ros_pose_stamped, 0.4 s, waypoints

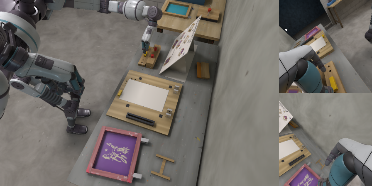R 442 -534 518, 0 0 -100, 100 0 0, 26, tips 22 26 153, 22 90 155, 9 54 93. L 719 160 81, 0 -7 -100, 31 95 -7, 30, tips 22 -23 153, 22 -92 155, 9 -54 93. Base. Camera 672 -872 997, 0 57 -82, 100 0 0
right_pose: {position: {x: 0.4419, y: -0.5339, z: 0.5183}, orientation: {x: -0.707, y: -0.707, z: -0.001, w: 0.000}}
right_gripper: {position: 0.0260}
right_thumb: {thumb_x: 0.0216, thumb_y: 0.0258, thumb_z: 0.1530}
right_index: {index_x: 0.0222, index_y: 0.0901, index_z: 0.1546}
right_middle: {middle_x: 0.0088, middle_y: 0.0542, middle_z: 0.0930}
left_pose: {position: {x: 0.7192, y: 0.1598, z: 0.0806}, orientation: {x: 0.158, y: 0.987, z: -0.034, w: 0.003}}
left_gripper: {position: 0.0296}
left_thumb: {thumb_x: 0.0217, thumb_y: -0.0233, thumb_z: 0.1529}
left_index: {index_x: 0.0216, index_y: -0.0924, index_z: 0.1547}
left_middle: {middle_x: 0.0088, middle_y: -0.0543, middle_z: 0.0929}
base: {forward: 0.0000, left: 0.0000, turn_left: 0.000}

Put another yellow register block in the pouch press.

right_pose: {position: {x: 0.4415, y: -0.5347, z: 0.5184}, orientation: {x: -0.707, y: -0.707, z: -0.001, w: 0.000}}
right_gripper: {position: 0.0262}
right_thumb: {thumb_x: 0.0218, thumb_y: 0.0257, thumb_z: 0.1537}
right_index: {index_x: 0.0222, index_y: 0.0904, index_z: 0.1547}
right_middle: {middle_x: 0.0087, middle_y: 0.0542, middle_z: 0.0932}
left_pose: {position: {x: 0.7200, y: 0.1611, z: 0.0423}, orientation: {x: 0.162, y: 0.986, z: -0.026, w: 0.004}}
left_thumb: {thumb_x: 0.0224, thumb_y: -0.0227, thumb_z: 0.1535}
left_index: {index_x: 0.0214, index_y: -0.0923, index_z: 0.1547}
left_middle: {middle_x: 0.0088, middle_y: -0.0544, middle_z: 0.0931}
base: {forward: 0.0001, left: 0.0002, turn_left: 0.000}
